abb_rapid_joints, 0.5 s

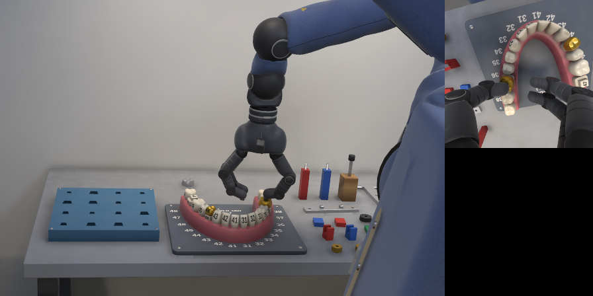R joints 13 119 -21 130 -67 16 115, 428 -613 868, 1 0 -100, 98 18 1, 34, tips 0 -29 156, 15 28 160, -15 27 160. Torso joints 511. Base. Camera 94 777 1420, 27 -92 -30, -95 -31 7
MoveAbsJ [13.0,118.7,-21.2,130.2,-66.9,16.3,114.6], vmax, fine, tool0;
g_MoveTo 33.5;
Set_thumb [0.0,-28.6,156.1];
Set_index [15.2,27.6,159.7];
Set_middle [-15.2,27.2,159.9];
Set_torso [510.9];
Set_base [0.0,0.0,0.0];

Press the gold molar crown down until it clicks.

MoveAbsJ [12.3,117.2,-22.0,130.0,-66.6,14.4,114.5], vmax, fine, tool0;
g_MoveTo 34.0;
Set_thumb [0.0,-29.4,160.9];
Set_index [15.2,26.9,159.6];
Set_middle [-15.2,27.3,159.8];
Set_torso [509.6];
